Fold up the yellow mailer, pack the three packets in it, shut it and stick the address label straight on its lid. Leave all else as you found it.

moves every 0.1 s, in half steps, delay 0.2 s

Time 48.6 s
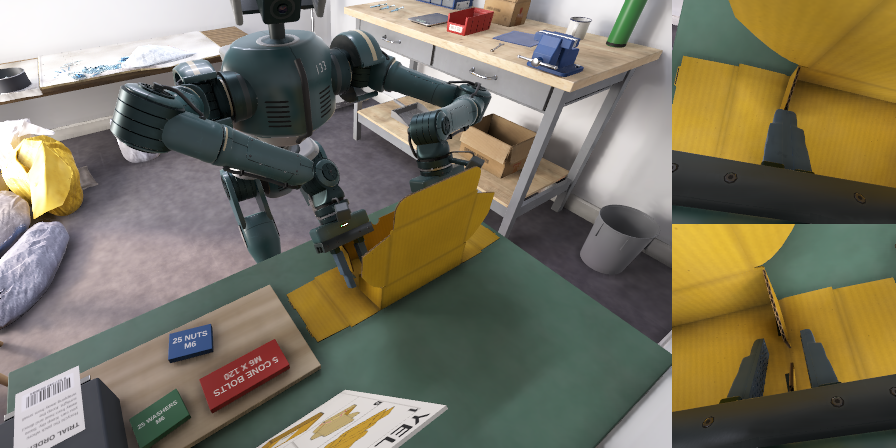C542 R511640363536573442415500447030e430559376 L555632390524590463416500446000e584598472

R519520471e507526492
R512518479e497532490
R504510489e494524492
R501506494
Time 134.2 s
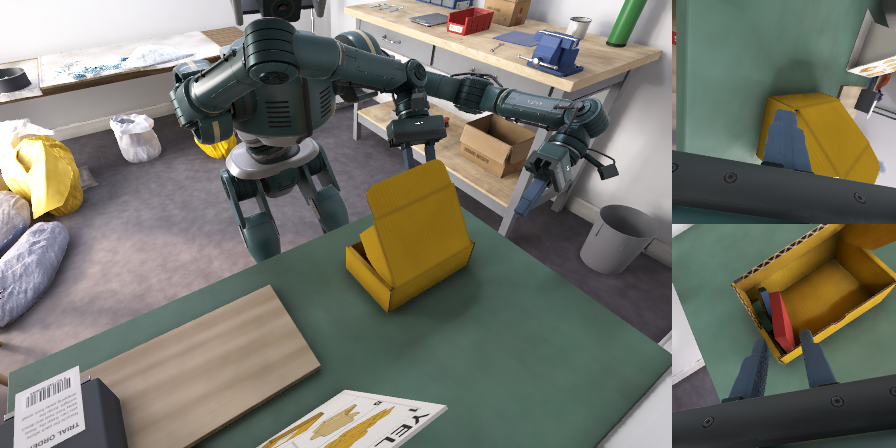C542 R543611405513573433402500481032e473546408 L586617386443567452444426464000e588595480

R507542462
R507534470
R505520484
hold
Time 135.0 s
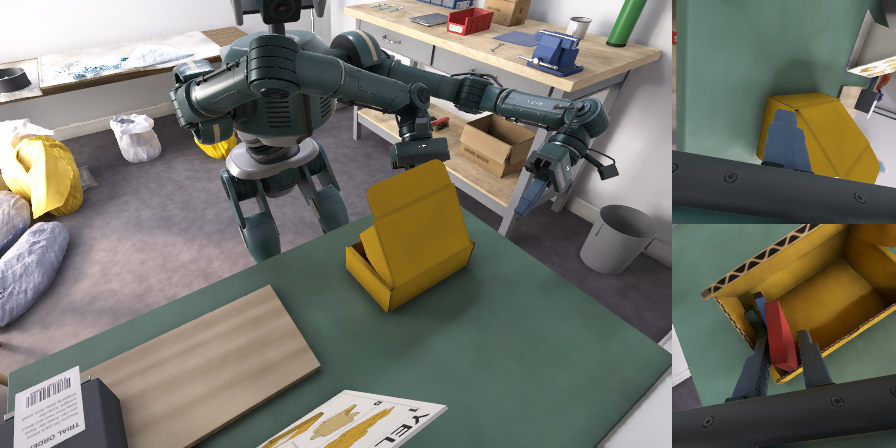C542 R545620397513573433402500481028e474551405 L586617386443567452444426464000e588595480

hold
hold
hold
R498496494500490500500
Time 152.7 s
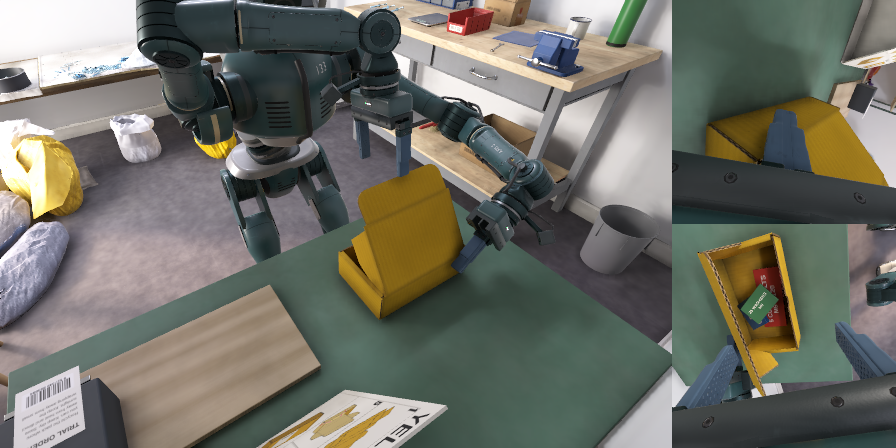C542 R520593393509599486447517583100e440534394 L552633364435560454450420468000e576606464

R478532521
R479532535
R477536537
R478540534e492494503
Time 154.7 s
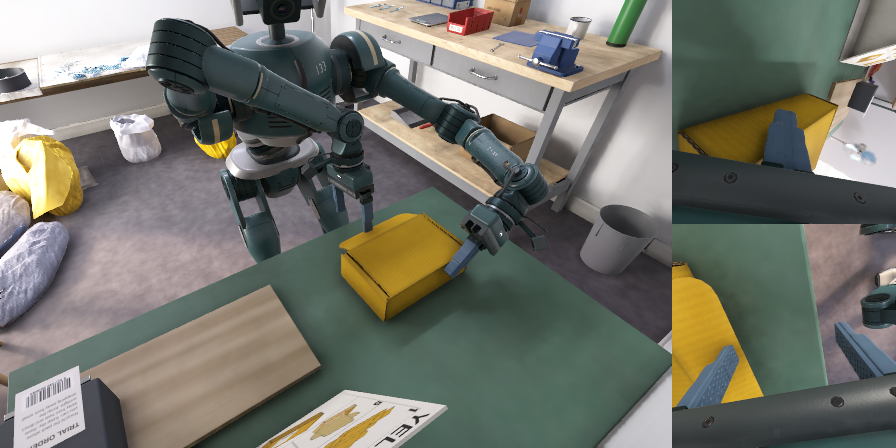C542 R508637405509598485448518584099e444542389 L548633361434560455449420468000e574606461

R500454503
R509446488
R519454471
R524468458
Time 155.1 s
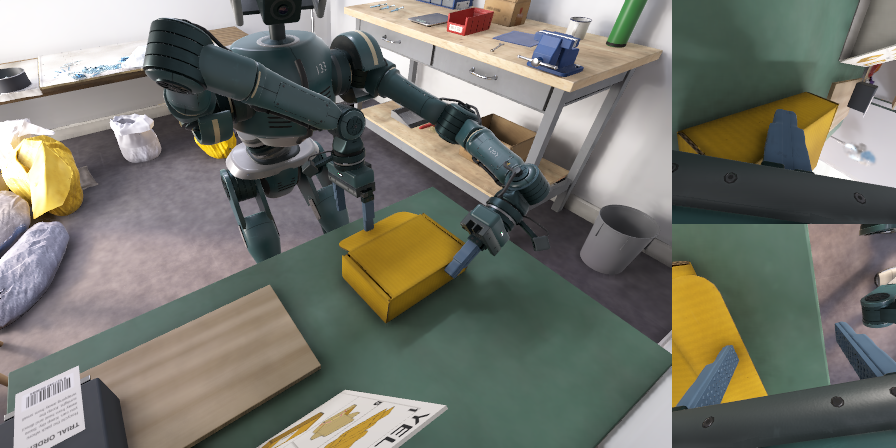C542 R508631404509598485448517584100e441541389 L548633361434560455449420468000e574606461

R529480451
R531492447e511512494
R529498451
R517500470
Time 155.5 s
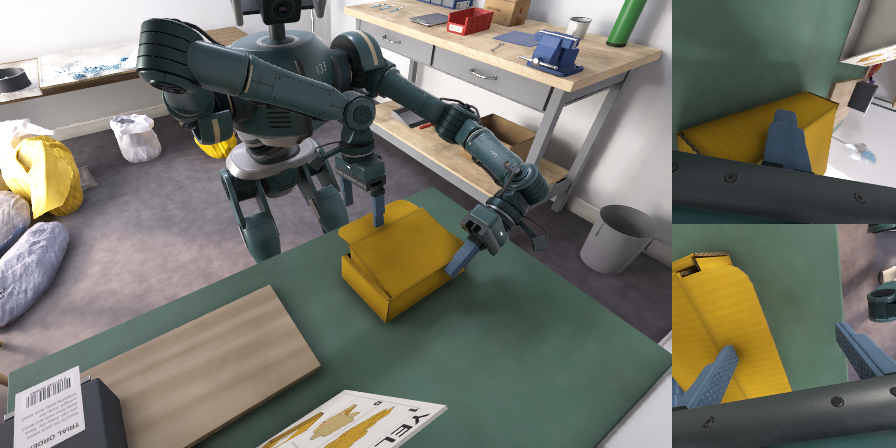C542 R513625397509599485448517584100e440542388 L548633361434560455449420468000e574606461

hold
R502500499
hold
R502500496499498498500
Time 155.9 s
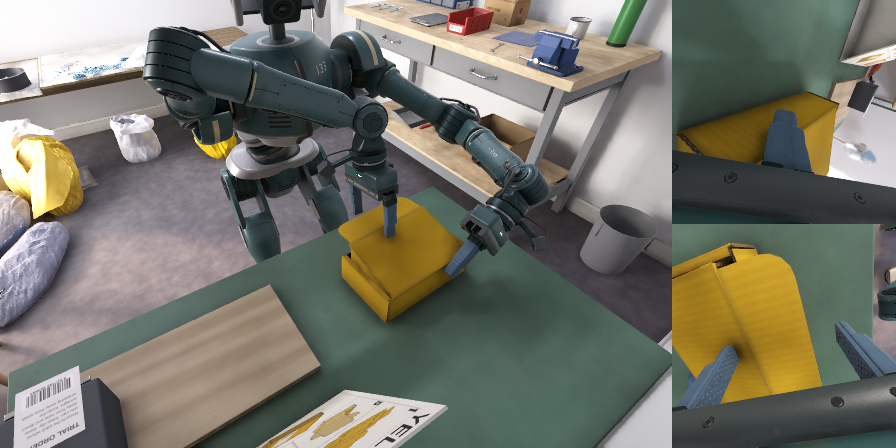C542 R517625390509599485448517584100e442544387 L548633361434560455449420468000e574606461

R509498481496494498500
R517498465494490495500
R519496466494492495500
R517496473494496495500
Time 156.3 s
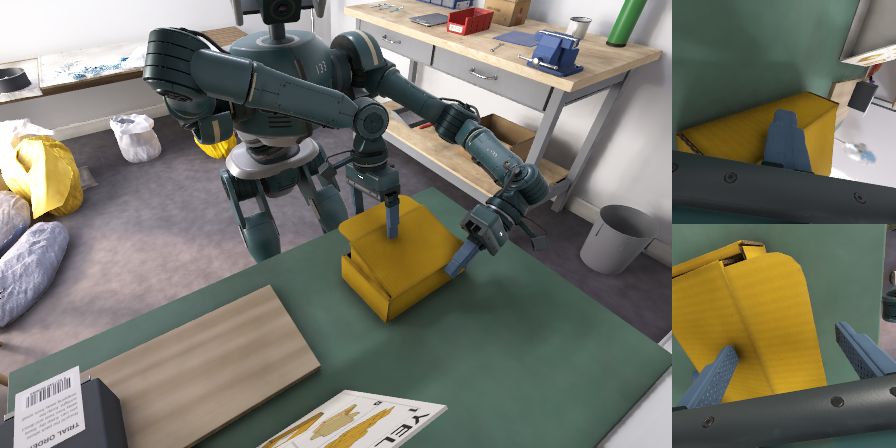C542 R518625387511598484446519582100e442544387 L548633361434560455449420468000e574606461

R518494474495500496500 L500500500
R520496470495500496500
R525496464496500498500
R526498461
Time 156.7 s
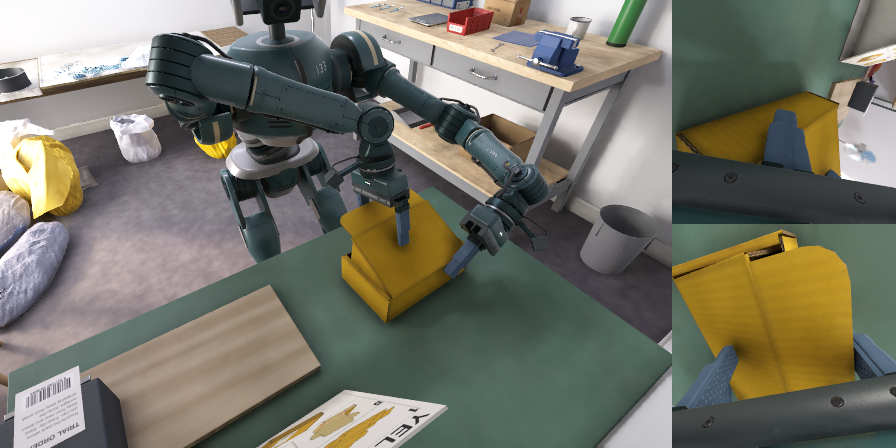C542 R522624381514597480445525580100e443546386 L548633361434560455449420468000e574606461

R525496464
R520496473500500500470
R506504491501500502500
R494512509502502503500
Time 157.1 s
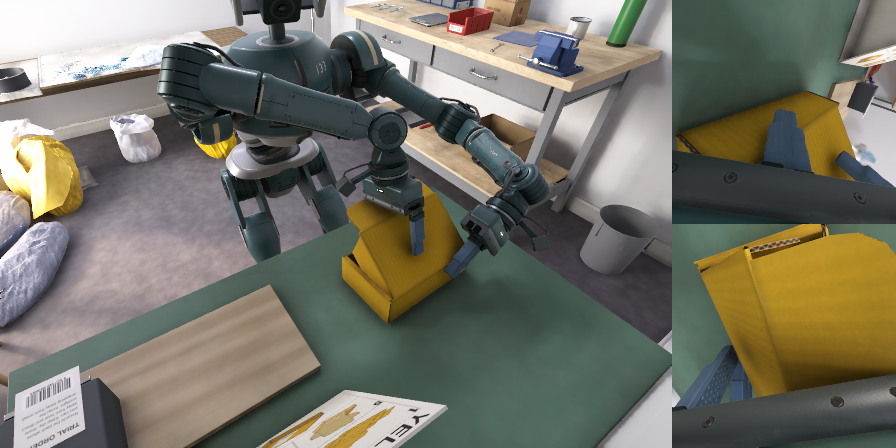C542 R527623373515597479444526579100e446549385 L548633361434560454449420468000e574606461

R492512513505502504500
R489518516510502507500
R487530517516502511500 L497502500500500500500
R488536514518502514500
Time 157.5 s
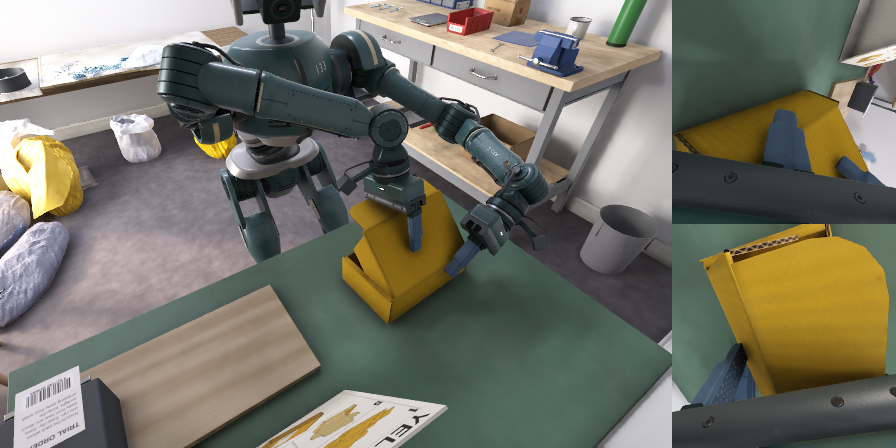C542 R527622374516597479444526579079e446549385 L548633361434560454449420469000e574606461

R489540513523502518500
R490538507523504518500
R494532505519504513500
R495530506516504511515
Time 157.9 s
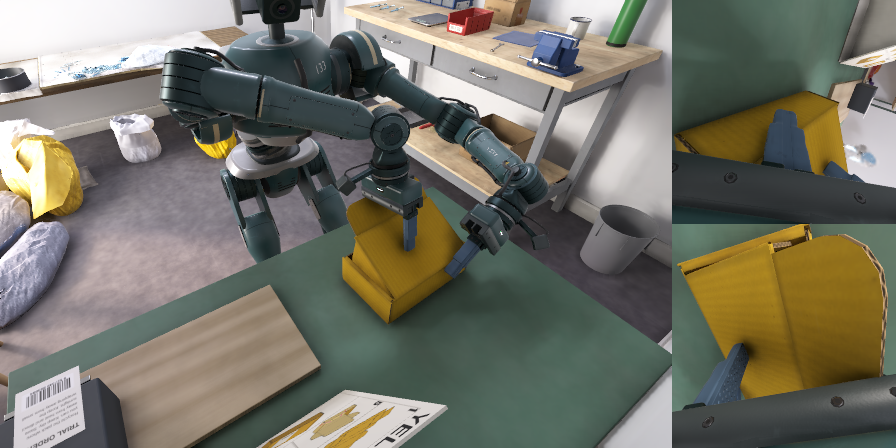C542 R525624377510599487442516580076e447551385 L548633361435560454449420469000e574606461

R489530513509504506500e506508498
R486532518504502502500e497498500
R488536514504502502500
R492538509
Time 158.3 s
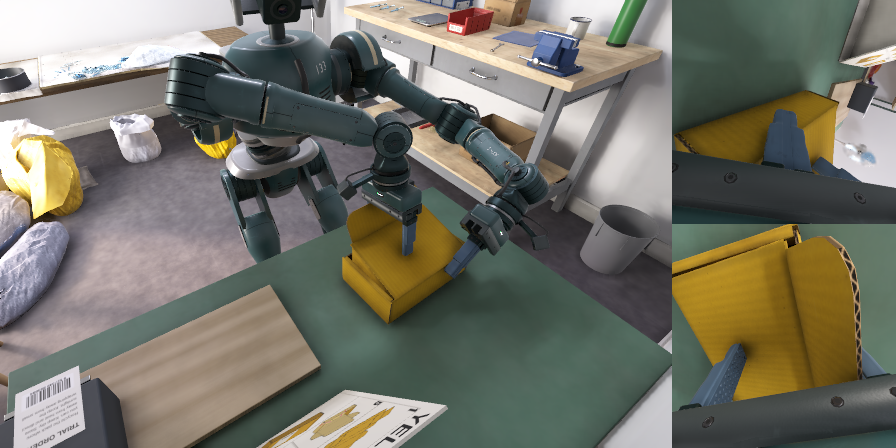C542 R524627379508599489443513581090e447551384 L548633361434560454449420469000e574606461

R492532506
hold
R495516504
hold
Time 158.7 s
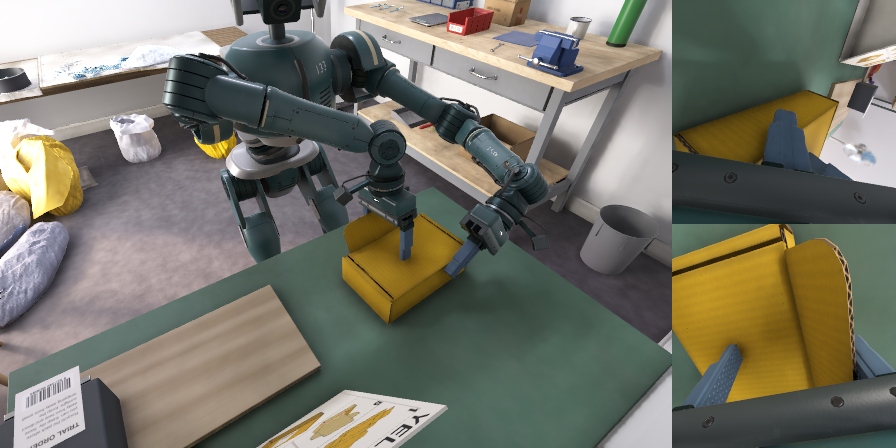C542 R523631380508599489443514581091e447552384 L548633361434560454449420469000e574606461

hold
R492508506516498511509 L502502499
R490498510526496518519 L506502498
R490492510531498525500 L512502496
R492488506533500525500 L515500497
R494486505533500525500 L515500497
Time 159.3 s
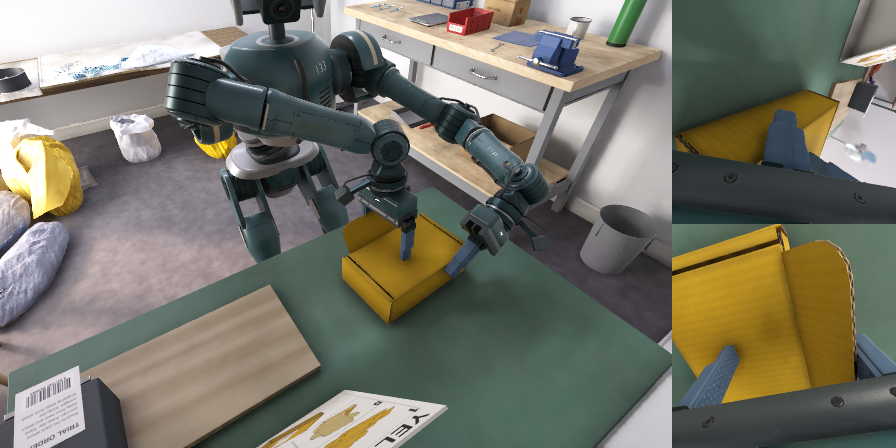C542 R523630380503600496441505581103e448554384 L548633361434560455449420469000e574606461

R495488504532500523500 L512500496
R498490501532500523500 L509500496
R500492500529500523500 L508500497
R499494498528500521500
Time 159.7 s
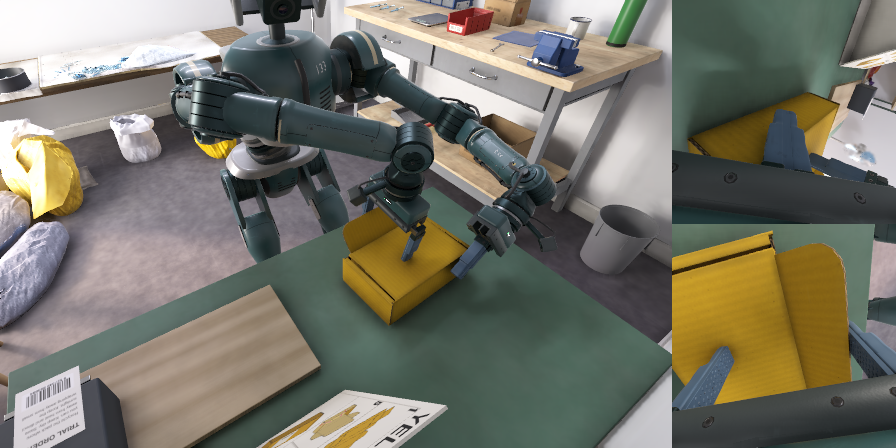C542 R522625381488598517442479579110e455560384 L552633360434560455449420469000e573605460

R500496500523500518500
R498502501517502513500
hold
hold
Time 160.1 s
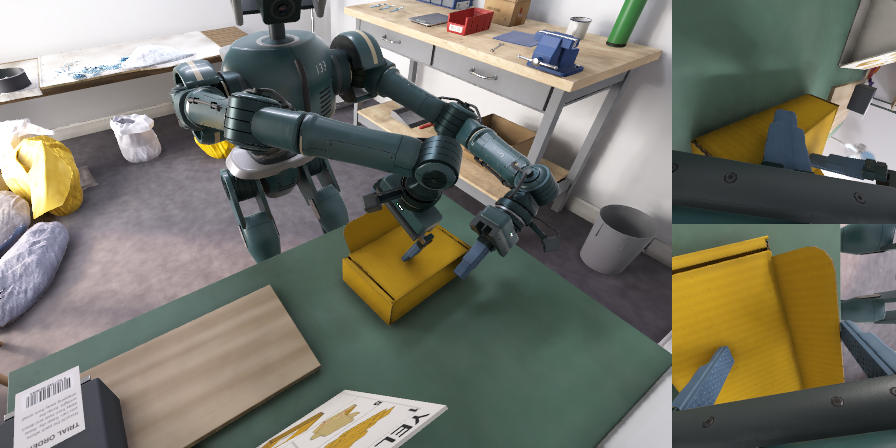C542 R523622380475591534446458573110e468569390 L552633360434560455449420469000e573604459

R495506504502500503500
hold
hold
R498514501492500496494
R500522500481498487500 L501502502500498500500
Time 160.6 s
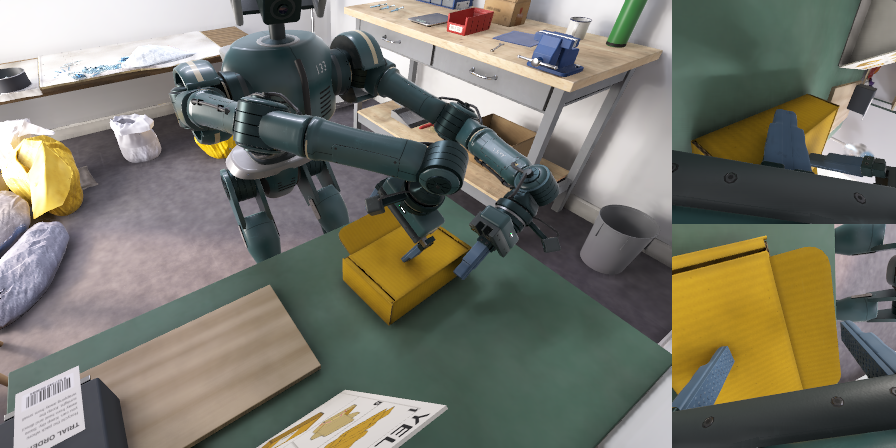C542 R523622380475590536447456572110e468570390 L552633360434560455449420469000e573604459

R500524500474498482500 L504502502500490500500
R498524504473500480500 L506500501500484500500
R498526504472500479500e449458485 L498500501500488500500e517500523
R498524504472500479500 L488502501
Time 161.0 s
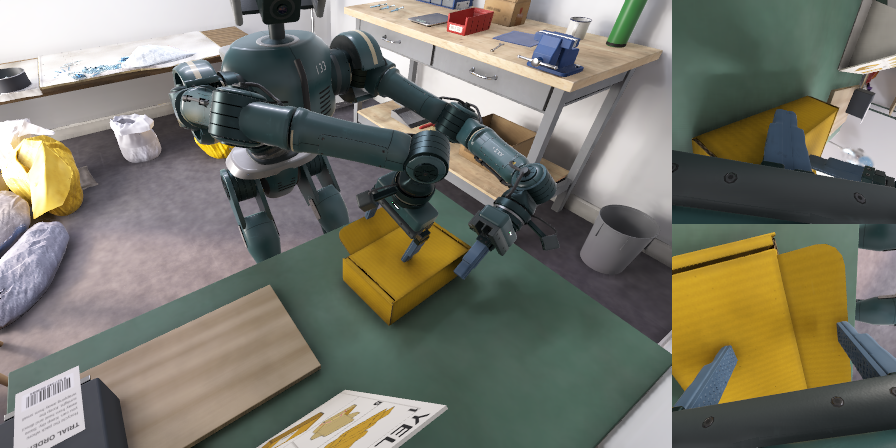C542 R523625380484597521442474577103e460564386 L553633360437560451450420466000e574605461

R500522503470500480500 L488502501
R501520502472500479497 L490502500
R500514500476500481500
R502508499481500484492
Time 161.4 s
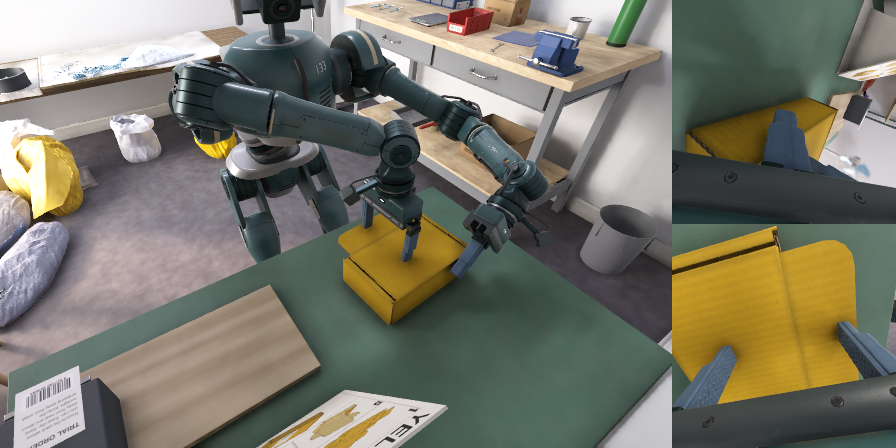C542 R523629380500600499441501580104e451555384 L551633361438560449451420464000e576605464

R504504495483500487500
R507498492484500489493
R508494491490500493500
R507488490494500495494
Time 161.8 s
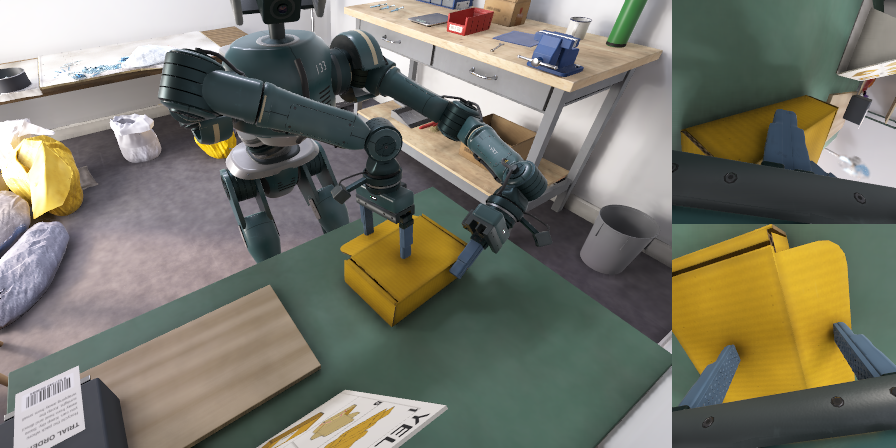C542 R523630380511598485442518579093e446551384 L551633361439560449451420464000e576605464

R507484490500500500500
R507480490506500505495
R507480490512502509500
R506478491516502511495
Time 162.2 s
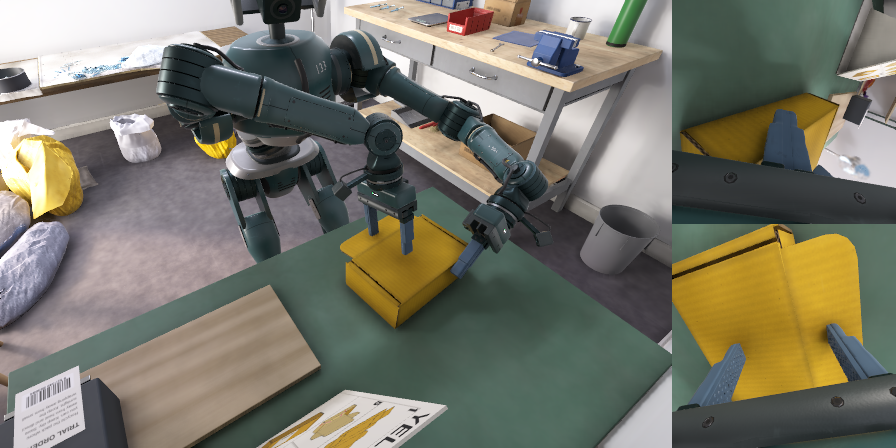C542 R524627378512598484441520578080e446549385 L551633361438560449451420464000e576605464

R505478494518500511500
R505482494516500511500
R504488495509500506500
hold
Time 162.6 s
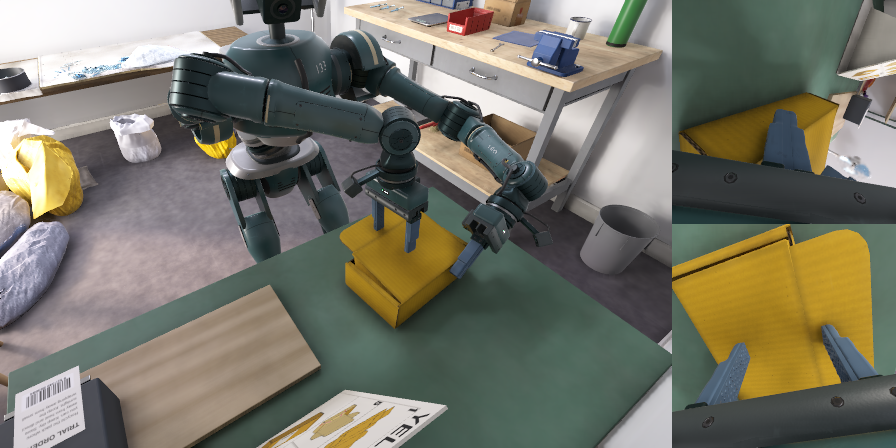C542 R526622376504600495441506580075e449552385 L551633361438560449451420464000e576605464

hold
hold
R506490508496494498525
R510480520492490496535
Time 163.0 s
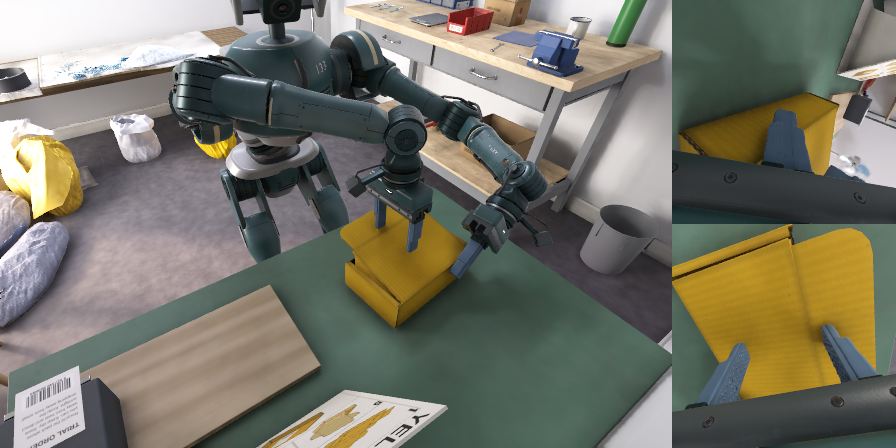C542 R526621376502600498441503581075e451553385 L551633361438560449451420464000e576605464

R505480536490492493500
R497486550488498491500e483462515
R492496550491500492500e485464516
R493506545492500493500e491476512
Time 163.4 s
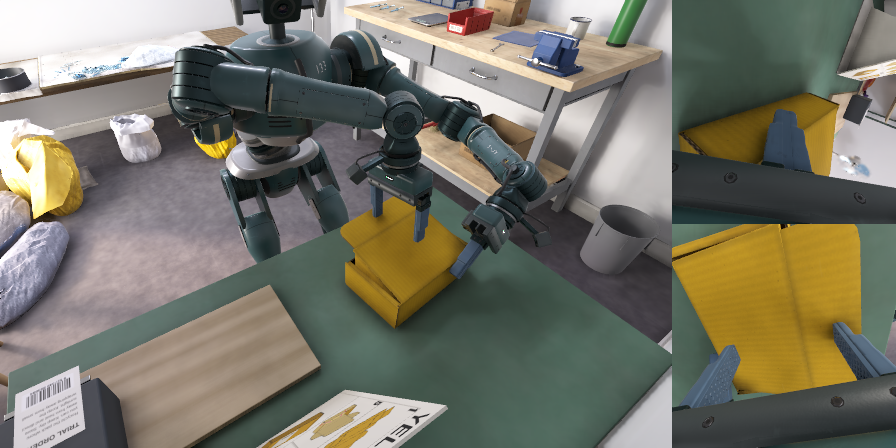C542 R527618381506599492437510577100e450550386 L551633361438560449451420464000e576605464

R498516524495500496500
R502520509498500497500
R502518503499500498500
hold
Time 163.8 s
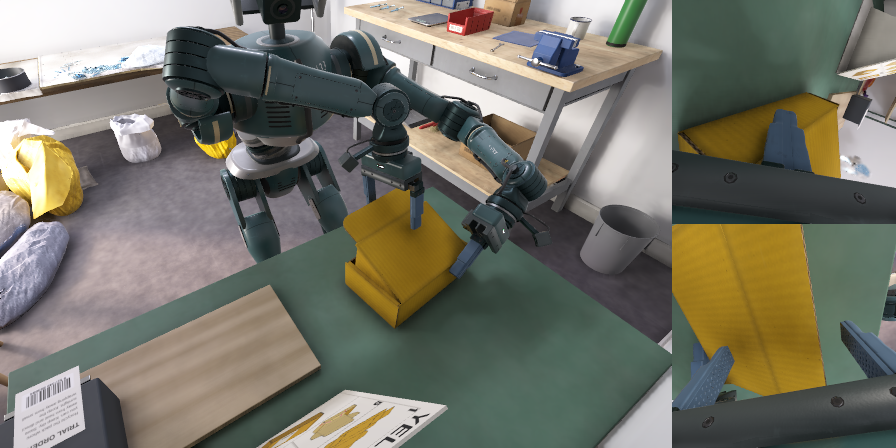C542 R526620389511599487438517576110e448545389 L551633361438560449451420464000e576605464

hold
hold
R500508497512500509500
R499516496520500517500
R500522497524500519500
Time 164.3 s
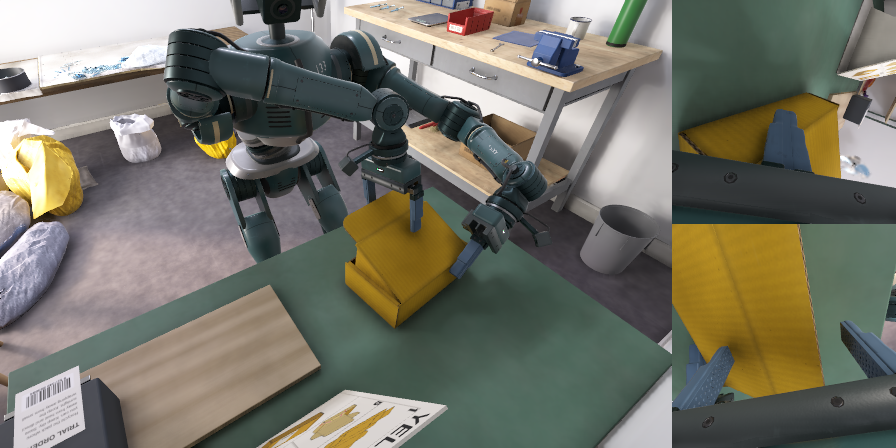C542 R526621389510599487438516576110e449547388 L551633361438560449451420464000e576606464

R500522500524500519500
R500520500519500516500
R500516497513498511500
R507512490
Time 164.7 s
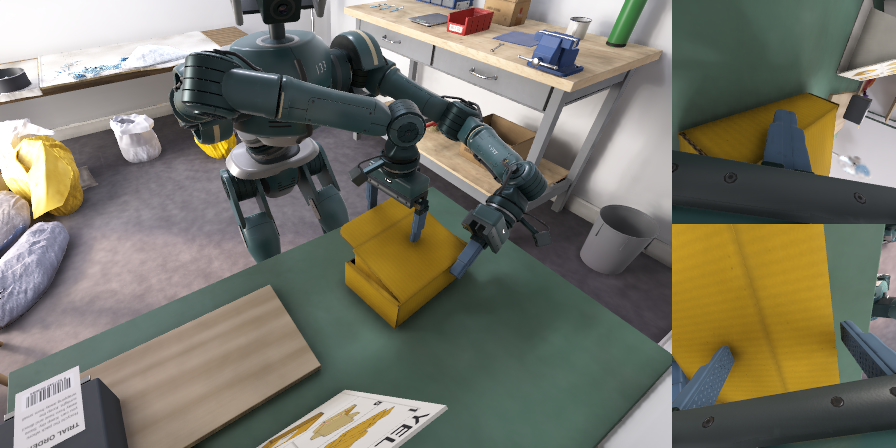C542 R526625389498600503437497578109e454553387 L551633361438560449451420464000e576606464

R513510483499500498500
R511514484492502493500
R506518491486500491500
R504518495479500485500
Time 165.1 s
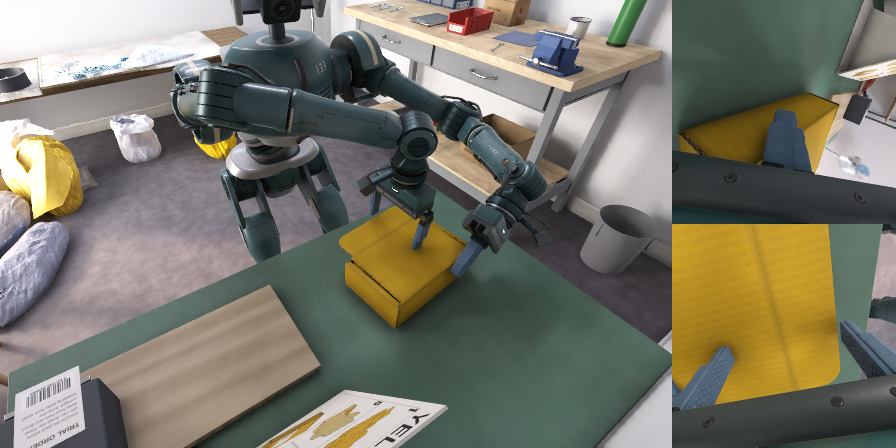C542 R528627387494600508437490577109e457557387 L551633361438560449451420464000e576606464

R505518494476500481500
R506514491475500479500e480468507
R506510491475500479500
R508504491479500481500
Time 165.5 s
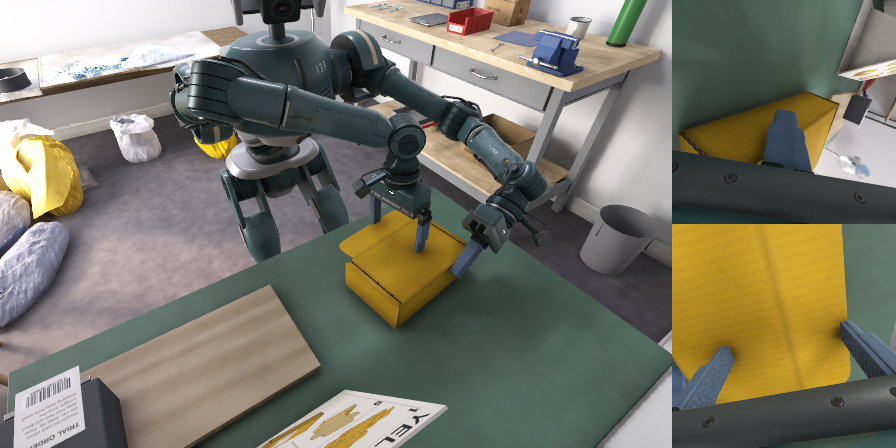C542 R529630386505600494437508577110e454554386 L551633361438560449451420464000e576605464

R509502488484500485500
R511500487487500489500
R512498486490500493500
R509496488
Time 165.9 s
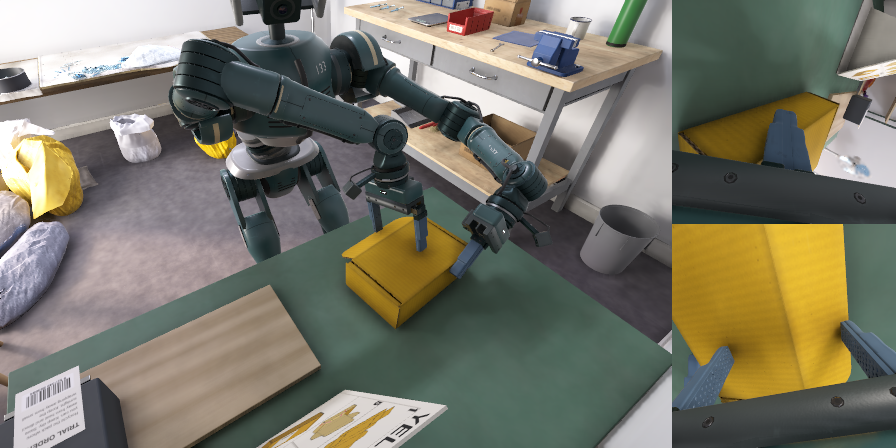C542 R530631384518596478439529574110e451548389 L551633361438560449451420464000e576606464

hold
hold
hold
R506498491496500498500
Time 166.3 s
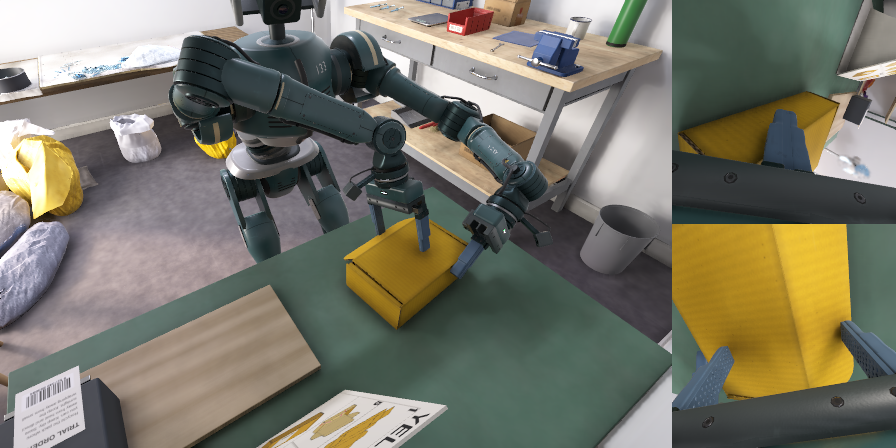C542 R531631383520595476440531573110e451548389 L551633361438560449451420464000e576606464

R509498488496498498500
R509496486
R511494484498500497500
R509492486
R511488487499500498500
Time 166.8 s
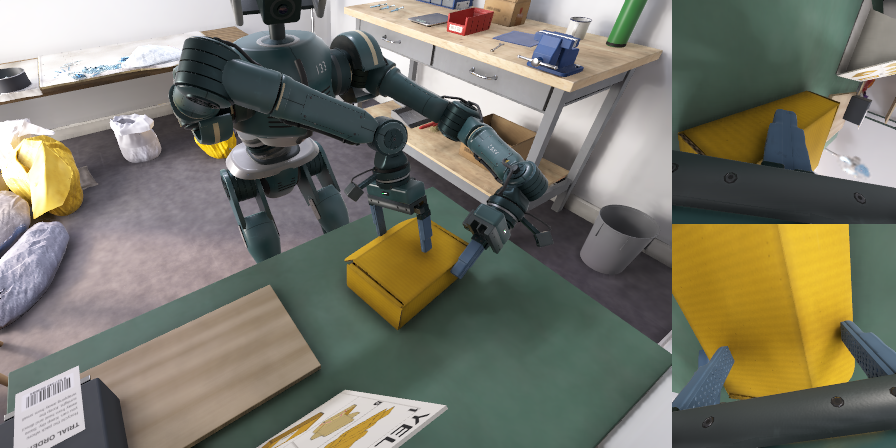C542 R532631382520595476439532572110e452548389 L551633361439560449451420464000e576606464

R511482484501500502500
R511480484504502502500
R512476486506502505500
R512474486508500507500
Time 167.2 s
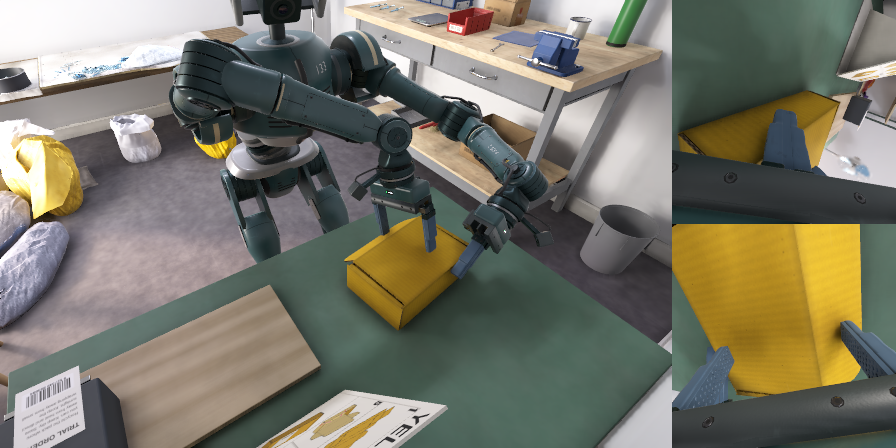C542 R533628380519595477438530573110e452549388 L551633361439560449451420464000e576605464

R511474487509500508500
R509476488509500506500
R505486494505500504500
hold
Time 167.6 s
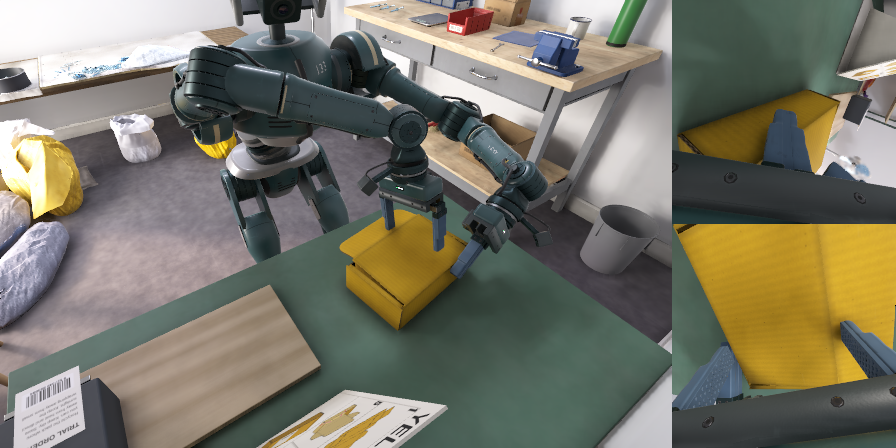C542 R535623377514598483437522575110e454551388 L551633361438560449451420464000e576606464

hold
hold
R494484505505498504500
R484466509509496508500
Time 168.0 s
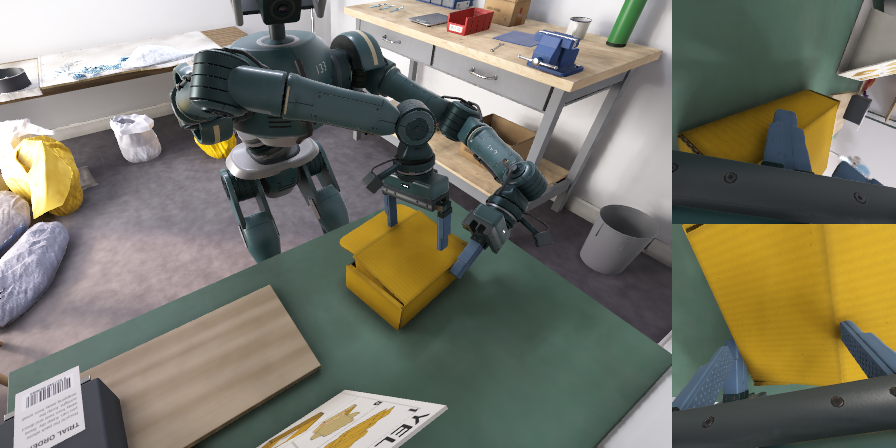C542 R536621376512598486437519575110e455552389 L551633361438560449451420464000e576606464

R477460519513498511500
R473464530515500514500
R466482538516500515500
R466500538515500514500
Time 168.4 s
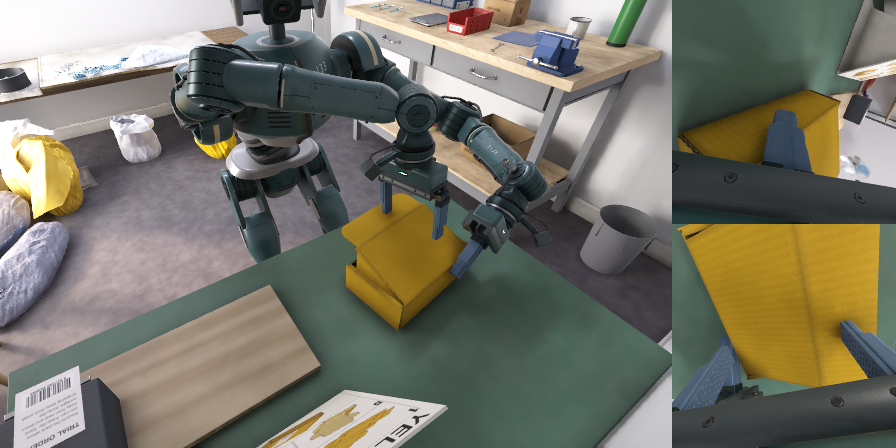C542 R533615380506600493435510575110e454550389 L551633361438560449451420464000e576606464

R476522528512500509500e495502496
R489536516508500507500
R496526505505500504500
R498510501
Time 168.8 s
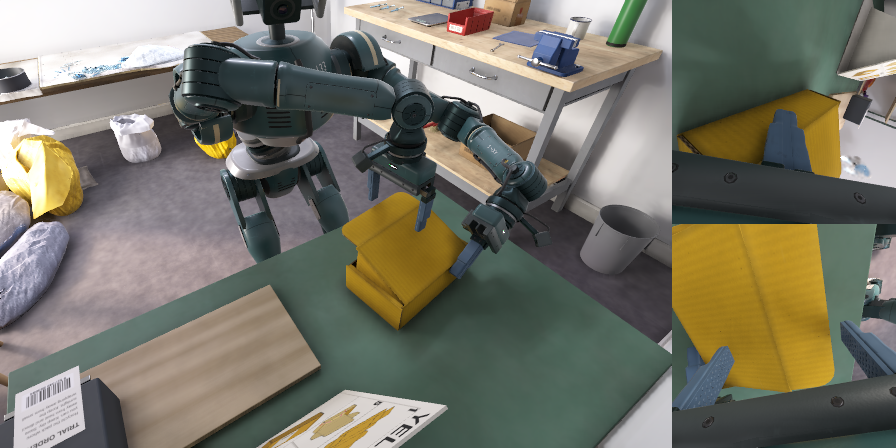C542 R527616386498600502434497575110e453550388 L551633361438560449451420464000e576606464

hold
hold
R505504494496500498500
R512508489494500495500
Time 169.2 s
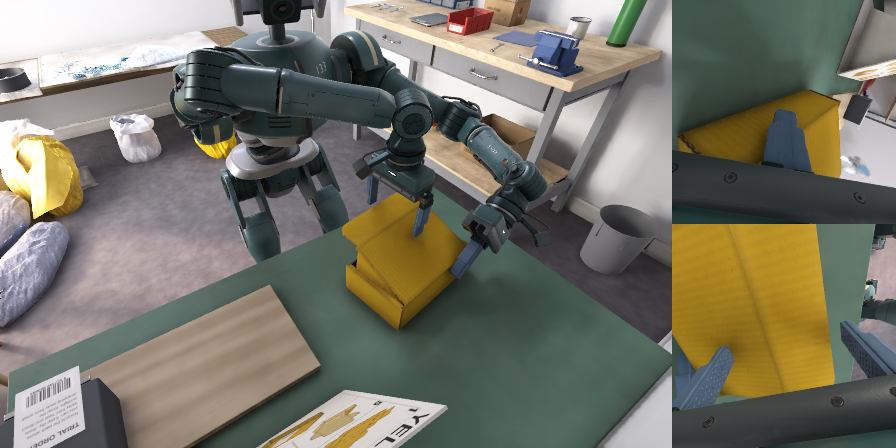C542 R526618387497600504434495575110e453551388 L551633361438560449451420464000e576606464

R512506489491500492500
R511502487488500491500
R511498487487500489500
R514500485486500488500
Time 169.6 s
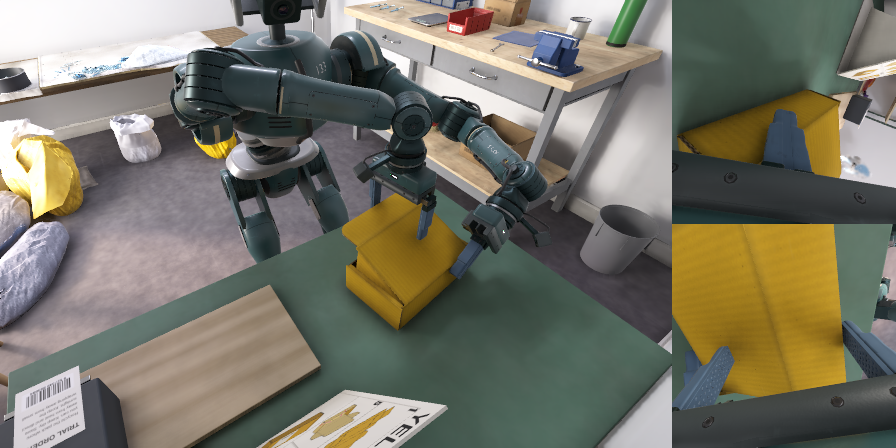C542 R528619385501600499434501575110e453551388 L551633361438560449451420464000e576606464

R517504480486500488500
R519508476486500488500
R514506482490500490500
R507502490
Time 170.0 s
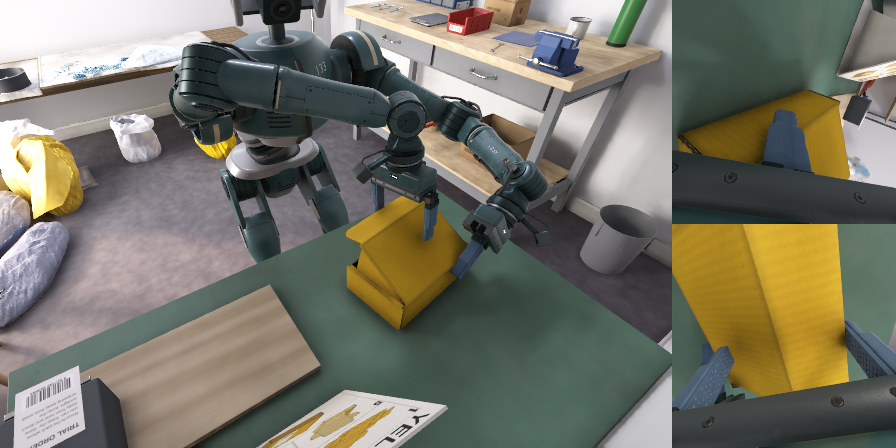C542 R531620382508599490434513574110e452550388 L551633361439560449452420464000e576606464

hold
hold
hold
R514508485494500495490
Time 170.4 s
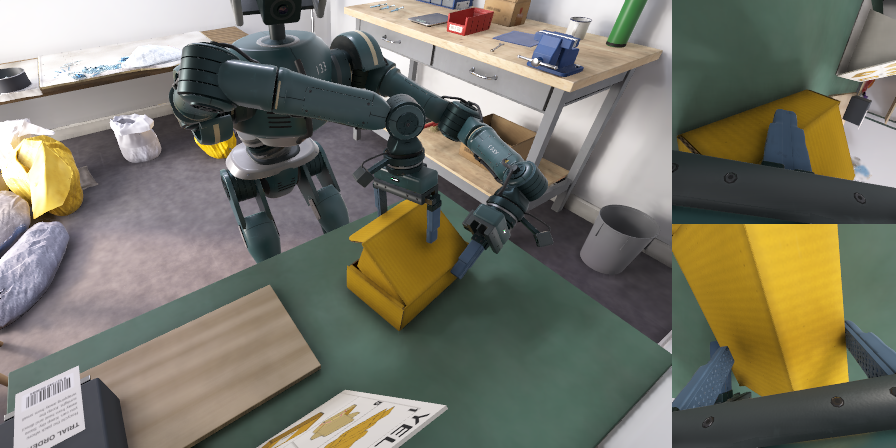C542 R532620381511599488435517574110e452549388 L551633361439560449452420464000e576606464

R523516473490500493500
R529514466491500492500
R526510468494500495469
R511510487499500498500
